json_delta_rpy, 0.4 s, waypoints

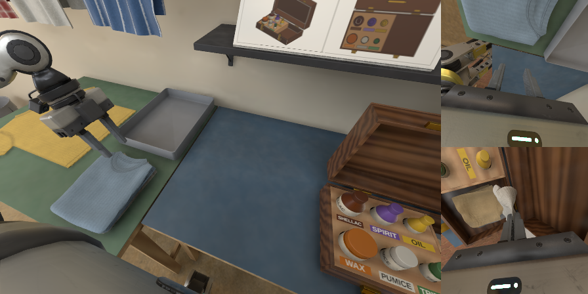R 402 -489 188, 41 -1 -91, 91 -1 41, 3. L 288 366 191, -1 -34 -94, 100 0 -1, 39. Base. Head 20 48. Camera 114 27 495, 63 23 -74, 34 -94 0

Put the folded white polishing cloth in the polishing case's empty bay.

{"right": {"position": {"x": 2.7, "y": -1.5, "z": -10.5}, "rotation": {"roll": 0.0, "pitch": -1.6, "yaw": 0.0}, "grip": 0.05}}
